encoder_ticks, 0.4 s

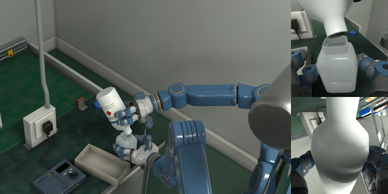R joints 59 65 70 98 0 22 -154, 603 -135 184, 54 81 -22, -71 58 40, 65, tips 0 -45 116, 15 43 117, -15 43 117. L joints -47 73 -13 107 37 -72 80, 546 -138 69, 98 -13 -14, -13 -99 0, 64, tips 0 36 115, 15 -60 117, -16 -41 117. Torso joints 67. Camera -183 787 1303, 45 -61 -65, -76 -65 8
2724,2787,2841,3161,2043,2296,299,65,0,-45,116,15,43,117,-15,43,117,1513,2883,1904,3260,2464,1229,2953,64,0,36,115,15,-60,117,-16,-41,117,67

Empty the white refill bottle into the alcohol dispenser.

2580,2659,2667,3069,2079,2351,569,50,0,-23,111,15,23,113,-15,24,113,1513,2882,1904,3260,2464,1231,2952,49,0,20,110,15,-60,117,-13,-18,110,66
